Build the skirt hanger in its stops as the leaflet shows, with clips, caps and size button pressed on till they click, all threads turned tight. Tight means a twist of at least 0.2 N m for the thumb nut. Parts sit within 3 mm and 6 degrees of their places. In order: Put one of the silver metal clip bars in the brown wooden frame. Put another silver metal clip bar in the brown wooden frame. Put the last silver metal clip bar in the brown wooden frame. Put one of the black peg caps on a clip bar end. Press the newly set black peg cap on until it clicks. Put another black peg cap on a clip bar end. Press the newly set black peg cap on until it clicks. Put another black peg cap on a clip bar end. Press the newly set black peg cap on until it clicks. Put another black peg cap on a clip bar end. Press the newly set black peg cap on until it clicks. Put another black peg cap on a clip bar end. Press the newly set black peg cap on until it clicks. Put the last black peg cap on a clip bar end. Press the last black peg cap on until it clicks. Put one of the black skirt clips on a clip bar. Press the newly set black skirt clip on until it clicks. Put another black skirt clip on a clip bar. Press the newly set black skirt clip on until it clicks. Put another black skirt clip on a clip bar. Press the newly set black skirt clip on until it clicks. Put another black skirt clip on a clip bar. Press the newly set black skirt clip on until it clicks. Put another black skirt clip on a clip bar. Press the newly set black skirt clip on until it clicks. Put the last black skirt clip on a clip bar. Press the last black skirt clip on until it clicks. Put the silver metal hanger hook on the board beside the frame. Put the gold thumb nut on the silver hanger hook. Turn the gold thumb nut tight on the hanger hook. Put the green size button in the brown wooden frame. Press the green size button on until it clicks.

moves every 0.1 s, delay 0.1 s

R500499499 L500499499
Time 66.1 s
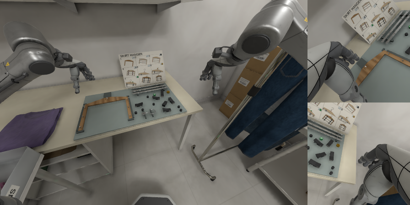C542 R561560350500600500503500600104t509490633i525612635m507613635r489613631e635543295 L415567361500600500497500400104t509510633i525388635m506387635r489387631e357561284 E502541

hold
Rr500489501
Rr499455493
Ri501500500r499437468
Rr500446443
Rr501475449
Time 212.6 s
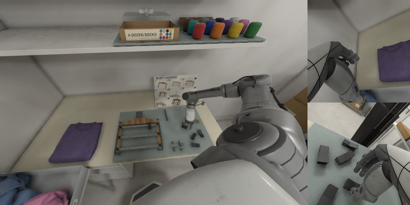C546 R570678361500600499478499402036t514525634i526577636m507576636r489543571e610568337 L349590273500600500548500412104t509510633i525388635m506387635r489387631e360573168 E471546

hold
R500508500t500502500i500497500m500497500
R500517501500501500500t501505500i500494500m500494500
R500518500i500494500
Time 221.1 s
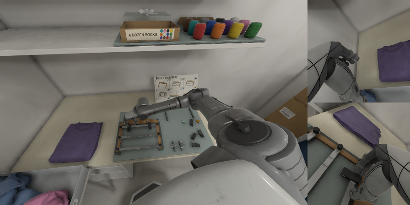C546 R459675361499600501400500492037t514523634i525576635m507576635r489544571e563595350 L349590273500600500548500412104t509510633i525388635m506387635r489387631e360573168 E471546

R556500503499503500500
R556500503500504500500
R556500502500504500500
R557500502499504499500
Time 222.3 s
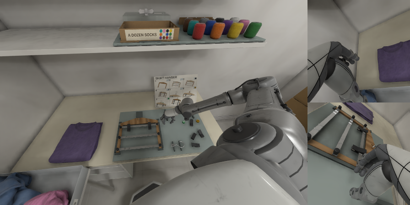C546 R531675365499600500400499509036t514524634i525576635m507576635r489544571e614569334 L349590273500600500548500412104t509510633i525388635m506387635r489387631e360573168 E471546

R555500503500503499500
R555499503500503499500
R556499502499504500500
R556499502499504500500
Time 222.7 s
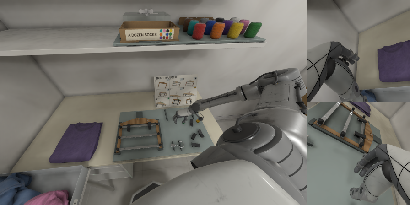C546 R555675366500600501401500515036t514524634i525576635m507576635r489544571e621557329 L349590273500600500548500412104t509510633i525388635m506387635r489387631e360573168 E471546

R551500502499503500500
R545501502500503500500
R534503501500503500500
R522507500
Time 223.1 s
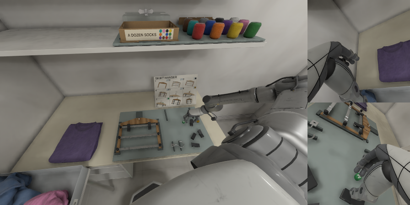C546 R576676368499600501402499520036t514524634i525576635m507576635r489544571e628557319 L349590273500600500548500412104t509510633i525388635m506387635r489387631e359573168 E471546

R512508500500502499500
hold
hold
hold
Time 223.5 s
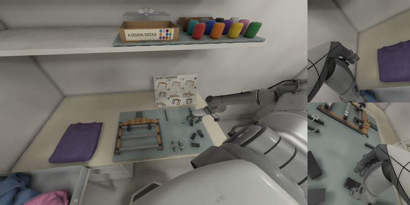C546 R581678368500600500402500522036t514524634i525576635m507576635r489544571e629559317 L349590273500600500548500412104t509510633i525388635m506387635r489387631e359573168 E471546

hold
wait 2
R499499499
hold
hold
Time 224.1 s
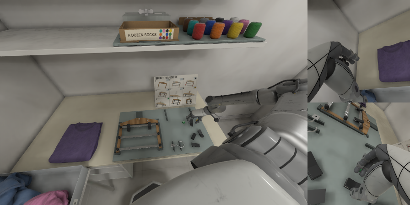C546 R580678368500600500402500522036t514524634i525576635m507576635r489544571e629559317 L349590273500600500548500412104t509510633i525388635m506387635r489387631e359573168 E471546

hold
R501509499t500503500i500496500m500497500e497508503
R501517499t501504500i500495500m500496500e496516503
R500518500t501504500i500495500m500496500e495517504
R500513499t501504500i500495500m500496500e497513502
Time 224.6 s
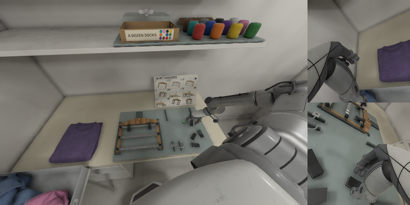C546 R580682368500600500402500522031t515526634i525573636m507574635r489544571e628563318 L349590273500600500548500412104t509510633i525388635m506387635r489387631e359573168 E471546

R500506499500500500500t501504500i500495500m500496500
Rt501504500i500495500m500496500
R500499499t501504500i500494500m500496500
Rt500499500i500499500m500495500
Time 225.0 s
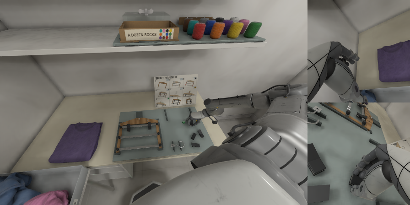C546 R580685368500600500402500522022t515530634i526568636m507570635r489544571e628566318 L349590273500600500548500412104t509510633i525388635m506387635r489387631e359573168 E471546

Rt500505499i500497499m500499500
Rt501514496i499494497m499496498r500500498
R500498499t502522493i498490496m499493496r500500497
R500492499t502522493m499491496r500500497
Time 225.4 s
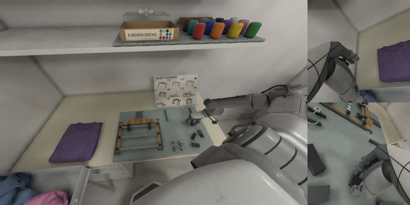C546 R580686368500600500402500522021t515531634i526566636m507568635r489544571e628566318 L349590273500600500548500412104t509510633i525388635m506387635r489387631e359573168 E471546

R499485499t502521493i498489496r500500497
R494478497500498500500t502521494r500500497
R485476494500497500500t502521494r500500497
R471482489500496500500t502521494i499489497r500500497
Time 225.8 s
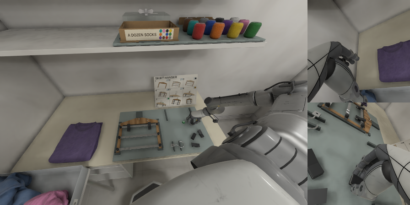C546 R579680367500600500402500521019t516532634i525566635m506568635r489544566e628561318 L349590273500600500548500412104t509510633i525388635m506387635r489387631e359573168 E471546

R459491484500496500500t501521493r500501497
R452497482500496500500t501521493r500501497e486494519
R453499483500496500500t501520493i498488496e481492525
R462499486500496501500t501520493r500501498
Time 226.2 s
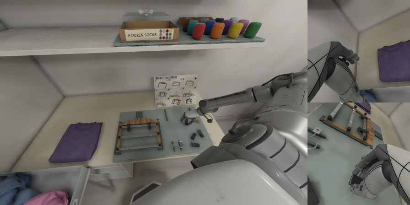C546 R563676362500600500401500515019t516532634i526567636m506568635r489545563e625556323 L349591273500600500548500412104t509510633i525388635m506387635r489387631e359573168 E471546

R472499489500497501500t501520493
R478499489500498500500t501520493r500501499e497508503 Le499499502
R478499489500498500500t501520493r500501499
R471500486501497501500t501520493
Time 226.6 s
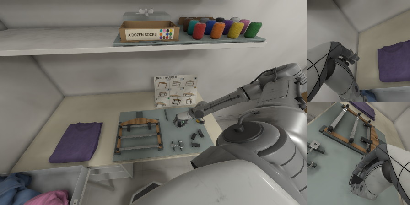C546 R550675357500600499401500510019t516532634i526566636m506568635r489546561e620555329 L349590273500600500548500412104t509510633i525388635m506387635r489387631e360573168 E471546

R461500484501496501500t501520493
R454500483501496500500t501520494
R451499483500496500500t501520494
R451499482500496501500t501520494
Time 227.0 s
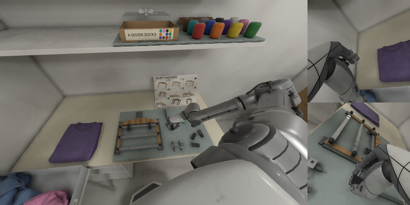C546 R533675351500600500400500505019t516532634i526566636m506568635r489546560e621569326 L349590273500600500548500412104t509510633i525388635m506387635r489387631e359573168 E471546

R452499482501496501500t501521493
R452499481501495501500t501521493
R452499481500495501500t501521493
R456500483500495500500t501520493
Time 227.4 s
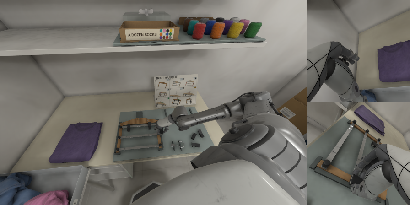C546 R512675343500600500400500498019t516532634i526566635m506568635r489546560e613585328 L349590273500600500548500412104t509510633i525388635m506387635r489387631e360573168 E471546

R462501486500495500500t501520493
R472505489500496500500t500520494
R484509493t500520494
R494508496500499501500t500520494m500491496
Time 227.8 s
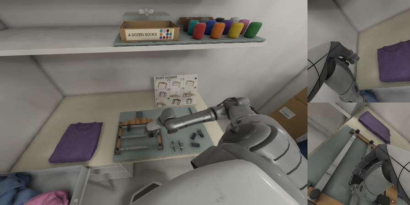C546 R496676337500600500400500491019t516532634i526566635m506568635r489546560e602596332 L349590273500600500548500412104t509510633i525388635m506387635r489387631e360573168 E471546

R499503498500499501500t500521493
R501500500t500521493
Rt500521493
Rt500521493
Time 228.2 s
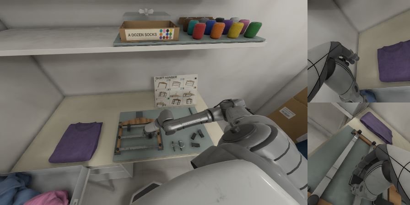C546 R493678336500600500401500490019t516532634i526566635m507567635r489546560e600598332 L349590273500600500548500412104t509510633i525388635m506387635r489387631e360573168 E471546

Rt500521493
Rt500521493
R502500499t500521493
Rt500521493
Rt500521493
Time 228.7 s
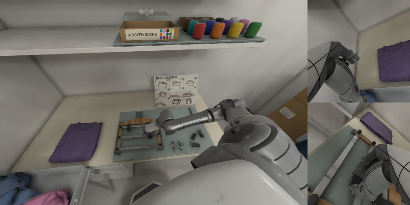C546 R494679337499600500401499490019t516532634i526566635m507567635r489546560e600598332 L349590273500600500548500412104t509510633i525388635m506387635r489387631e360573168 E471546

R501499500t500521493
Rt500521493
Rt500521493
R502502500500502501500t500521493
R502506500501503501500t500521493
R502510499t500521493
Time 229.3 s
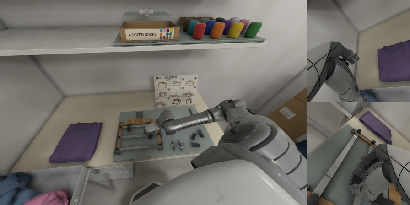C546 R494680337499600500400499492019t516532634i526566635m507567635r489546560e601598331 L349590273500600500548500412104t509510633i525388635m506387635r489387631e360573168 E471546

R501511499t500521493
R500508499t500520493
Rt500520493
Rt500520493
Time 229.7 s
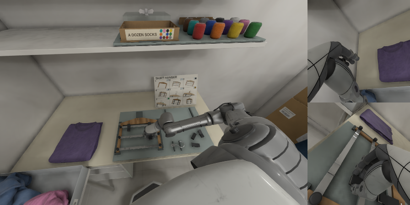C546 R494683337499600501400499493019t516532634i526566635m507567635r489546560e600601329 L349590273500600500548500412104t509510633i525388635m506387635r489387631e360573168 E471546

Rt500521494
Rt500515496i499492498m500494498
Rt500504499i500498499m500498499
Rt500500499i500501500m500501500
Rt500499500
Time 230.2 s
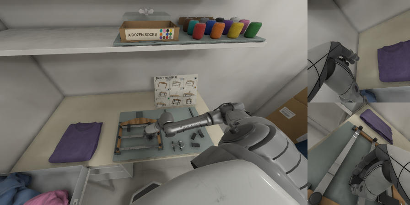C546 R494683337499600501400499493020t515531634i526566636m507568635r489546560e600601329 L349590273500600500548500412104t509510633i525388635m506387635r489387631e360573168 E471546

Ri500501500m500501500
Rt500499500i500501500m500501500
Rt500498500i500503500m500502500
Ri500502500
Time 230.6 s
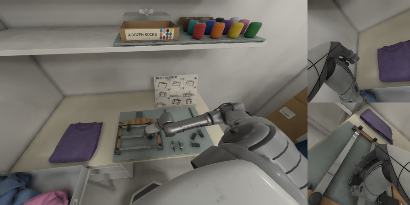C546 R494683337499600501400499493023t515529634i526568636m507569635r489546560e600601329 L349590273500600500548500412104t509510633i525388635m506387635r489387631e360573168 E471546

R501497500t500499500i500503500m500502500r500499502
R501488500t500501500i500503500r500499506
R498482502499500499500r500499506
R488487511m500501500r500499506
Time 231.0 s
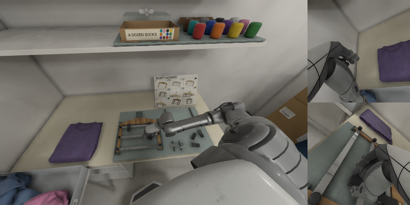C546 R494681337499600501400499493028t515528634i526572636m507572635r489545562e601600330 L349590273500600500548500412104t509510633i525388635m506387635r489387631e360573168 E471546

R482497518r500499505
R487506512r500499505
R497511503r500499503
R503512497
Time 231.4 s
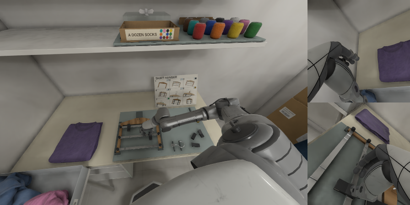C546 R489679342500600500400500493028t515529634i526573636m507572635r489544570e595599335 L349590273500600500548500412104t509510633i525388635m506387635r489387631e360573168 E471546

R505515496
R504515496t500500501
hold
hold
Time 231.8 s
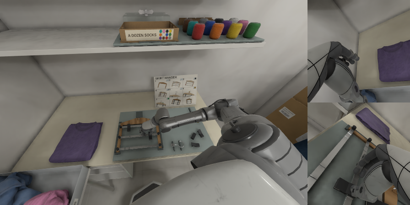C546 R488680343500600502400501492027t515529633i526573636m507573635r489543571e594600335 L349590273500600500548500412104t509510633i525388635m506387635r489387631e359573169 E471546

Rt500499502
R503512497t499495502i500503500m500504500
R502502499t499494502i500504500
R503492501t499493502
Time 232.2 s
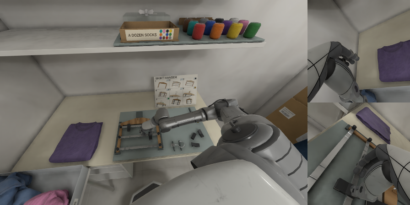C546 R488680343501600502400501492029t515529634i526573636m507573635r489543571e594600335 L349590274500600500548500412104t509510633i525388635m506387635r489387631e360573169 E471546

R511486500t499493501
R523485495500497502500t500499500
R537491491500491501500t500502499
R546497490499486500500
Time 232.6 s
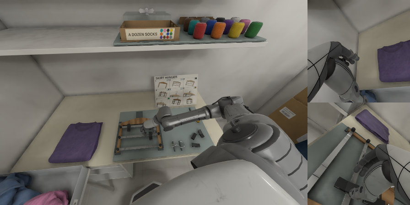C546 R493676341500600500400500491038t514522635i526577636m507576635r489543571e600594334 L349590273500600500548500412104t509510633i525388635m506387635r489387631e360573168 E471546

R550500490499481500500
R551500490499478500500
R552500491500477500500
R553499490500477499500
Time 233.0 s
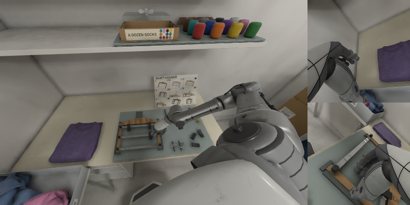C546 R513675338499600500406499465036t514525635i526577636m507576635r489543571e607575338 L349590273500600500548500412104t509510633i525388635m506387635r489387631e359573168 E471546

R552499489499476499500
R551499488498476499500
R551499488499476499500
R552499489499476499500
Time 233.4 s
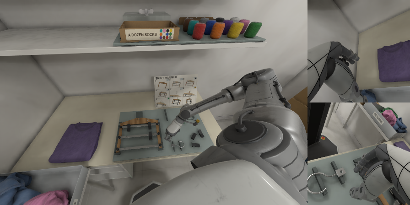C546 R536675333499600501424500436036t514525635i526577636m507576635r489543571e612562337 L349590273500600500548500412104t509510633i525388635m506387635r489387631e360573168 E471546

R552500489499476499500
R552500489499477499500
R552500489499477499500
R551500490499476499500
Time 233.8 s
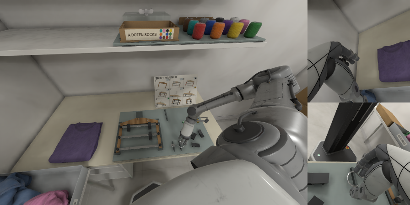C546 R558675329499600500450500413036t514525635i526577636m507576635r489543571e618557332 L349590273500600500548500412104t509510633i525388635m506387635r489387631e360573168 E471546

R545501491500476499500
R537502492500477499500
R526506495500482499500
R515509496500488499500
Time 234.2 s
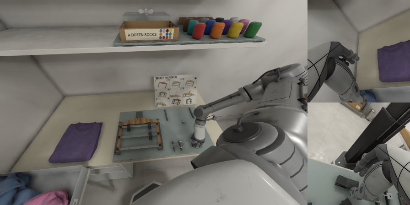C546 R577675325499600500482500402036t514525635i526577636m507576635r489543571e621553328 L349590273500600500548500412104t509510633i525388635m506387635r489387631e359573168 E471546

R507506498500494499500
R502501499500498499500
hold
hold
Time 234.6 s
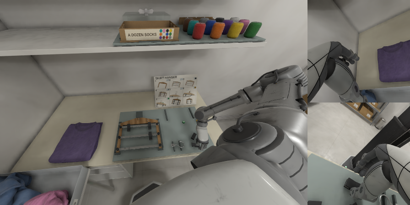C546 R581678324500600499493499400036t514525635i526577636m507576635r489543571e621555328 L349590273500600500548500412104t509510633i525388635m506387635r489387631e359573168 E471546

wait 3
R500500499
hold
hold
R500501499t500502500i499499500
R500509499t501505500i499495500m500497500
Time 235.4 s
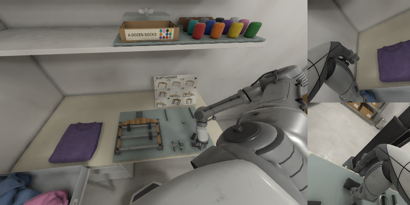C546 R580678324500600499493499400036t514525635i526577636m507576635r489543571e621555329 L349590273500600500548500412104t509510633i525388635m506387635r489387631e359573168 E471546

R500517499t501506500i500494500m500495500e493514506
R500517499t501506500i500494500e493513506
R500513500t501505500i500494500m500495500
R501507500t501505500i500494500m500495500
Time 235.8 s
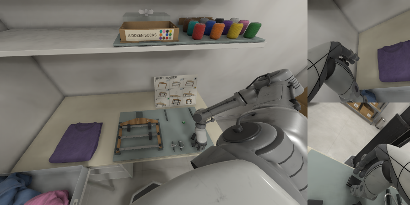C546 R580684324500600499493499400025t515531635i526571636m507572635r489543571e619560330 L349590273500600500548500412104t509510633i525388635m506387635r489387631e359573168 E471546

Rt500500499i500499499m500495500
Rt500504499i500496499m500499500
R500500499t501514496i499493498m499496498r500500498
Rt502522493i498490497m499493496r500500497
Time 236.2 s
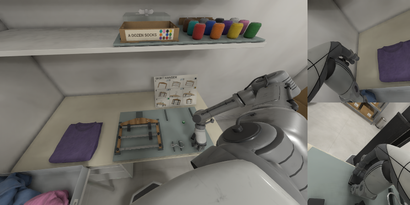C546 R580686325500600499493499400022t515531634i526569635m507569636r489543571e618561331 L349590273500600500548500412104t509510633i525388635m506387635r489387631e360573168 E471546

Rt502523492i498489496m499491496r500500497
R500499499t502522493r500500497
R500492499500501500500t502521493r500500497
R499485500500502500500t502521493r500500497
